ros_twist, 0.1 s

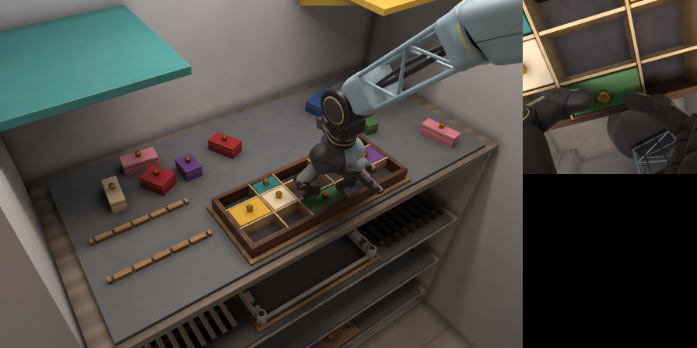R 657 -62 75, 13 -12 -98, -59 -81 2, 37, tips 0 -32 158, 30 122 159, 0 29 160, -30 115 165. Camera 316 611 793, 46 -58 -67, -78 -63 0

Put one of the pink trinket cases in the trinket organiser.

twist: {linear: {x: -0.031, y: -0.139, z: 0.036}, angular: {x: 0.03, y: 0.01, z: 1.00}}
gripper: {position: 0.021}
thumb: {thumb_x: 0.000, thumb_y: 0.049, thumb_z: -0.018}
index: {index_x: 0.000, index_y: -0.034, index_z: 0.036}
middle: {middle_x: 0.000, middle_y: -0.074, middle_z: -0.037}
ring: {ring_x: 0.000, ring_y: -0.027, ring_z: 0.025}
